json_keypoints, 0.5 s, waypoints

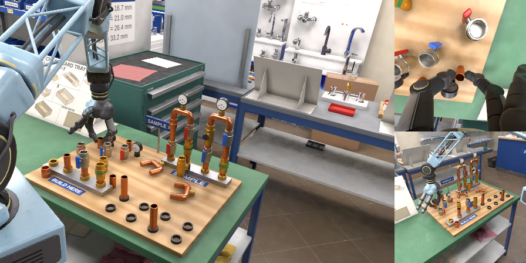R 623 578 61, 0 1 -100, -41 91 1, 20, tips 0 -23 176, 30 123 158, 0 20 178, -30 125 157. Base. Camera -1 -558 718, 65 63 -42, 72 -69 9
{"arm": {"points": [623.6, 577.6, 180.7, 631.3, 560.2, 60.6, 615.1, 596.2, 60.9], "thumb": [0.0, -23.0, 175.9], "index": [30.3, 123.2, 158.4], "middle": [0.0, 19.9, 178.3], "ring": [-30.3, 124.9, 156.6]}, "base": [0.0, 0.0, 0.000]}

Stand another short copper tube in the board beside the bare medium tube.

{"arm": {"points": [623.2, 577.0, 182.4, 627.0, 568.4, 62.3, 618.8, 586.7, 62.5], "thumb": [0.0, 5.0, 162.9], "index": [30.3, 112.1, 166.9], "middle": [0.0, -22.5, 153.7], "ring": [-30.3, 114.5, 164.9]}, "base": [0.2, 0.0, 0.000]}
